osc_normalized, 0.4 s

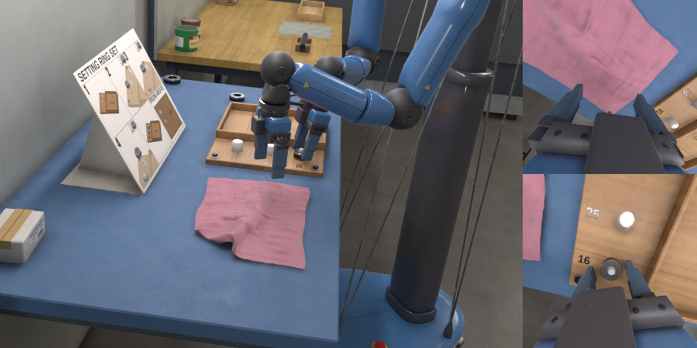R 327 -28 39, 20 -1 -98, -6 -100 0, 55. L 503 150 101, 0 0 -100, 0 -100 0, 94. Base. Camera 1065 1364 722, -37 -82 -44, -92 37 8

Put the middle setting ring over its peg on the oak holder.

[0.010, -0.125, 0.325, 0.002, -0.002, -0.026, -0.17, 0.000, 0.000, 0.000, 0.000, 0.000, 0.000, -1.00, 0.000, 0.000, 0.000]
